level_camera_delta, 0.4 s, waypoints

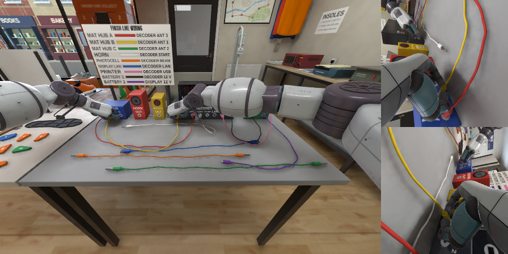R -76 371 680, 2 75 66, -100 0 3, 0, tips 25 42 132, 28 73 135, 9 54 80. L -475 371 673, -10 74 66, -99 -12 -2, 0, tips 25 -43 133, 27 -73 136, 9 -54 80. Base. Head 0 33. Camera 397, 0 55 84, 100 0 0

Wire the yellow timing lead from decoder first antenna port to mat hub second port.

R500500501500500500505t500497500i499504500m500500500 L499501501500500500507t500505500i501495499m500500500 B500500500
